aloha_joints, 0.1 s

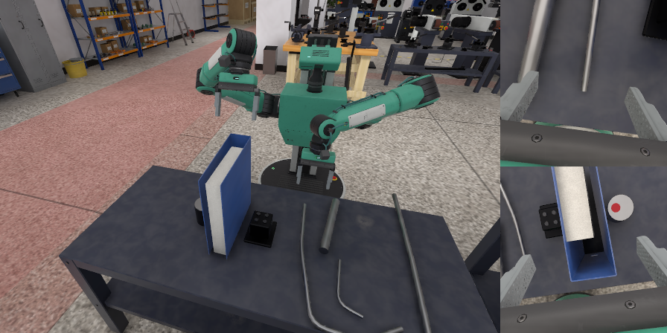R joints 124 31 -84 72 -83 104 42, 666 -216 995, 37 1 -93, 0 -100 -1, 110. L joints 128 19 -120 93 116 -70 63, 622 57 745, 21 -1 -98, 0 -100 1, 94. Torso joints 238. Camera 1373 30 1317, -79 -22 -57, -27 96 0
[2.239, 0.328, -2.087, 1.614, 2.016, -1.221, 1.097, 0.85, 2.170, 0.547, -1.475, 1.255, -1.456, 1.818, 0.738, 1.00, 0.238]

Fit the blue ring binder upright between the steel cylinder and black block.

done
